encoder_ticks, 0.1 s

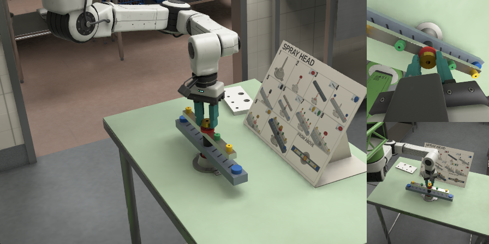R joints -23 77 93 118 -77 -93 -130, 619 -219 144, 0 0 -100, 57 -82 0, 33. Torso joints 493. Base. Camera -1 -1540 935, 34 81 -47, 91 -41 -6
1787,2921,3108,3393,1173,985,566,33,493,0,0,2048

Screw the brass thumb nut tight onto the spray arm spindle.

1791,2955,3132,3391,1154,1021,882,23,493,0,0,2048
